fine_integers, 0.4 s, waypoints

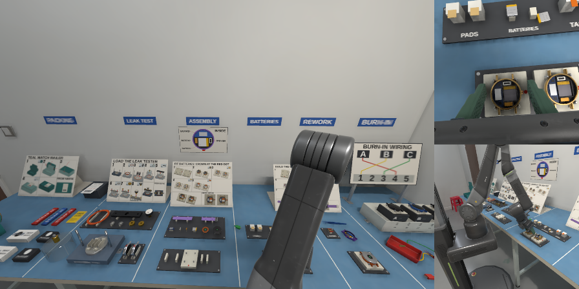R 419 -107 38, 48 13 -87, 26 -97 0, 62. Base. Camera -80 26 742, 89 28 -35, 30 -96 0
41851,-10687,3802,-29453,-3885,-7876,6231,0,0,0

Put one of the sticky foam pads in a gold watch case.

43465,-8892,7812,-29442,-3967,-7948,2310,1,-6,-2
